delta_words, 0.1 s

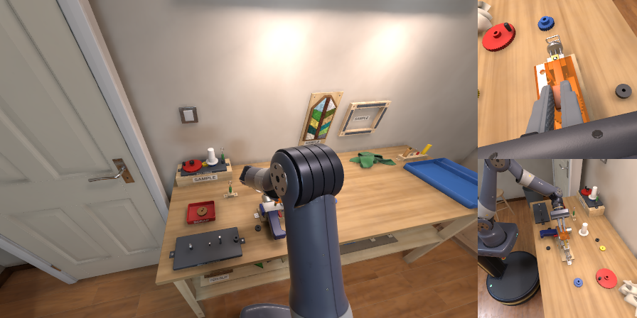R 216 549 483, 77 61 15, 20 0 -98, 11. Base. Camera 1501, 0 59 81, 100 0 0

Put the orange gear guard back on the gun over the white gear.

R down 2 away 1 close 11 B500500500
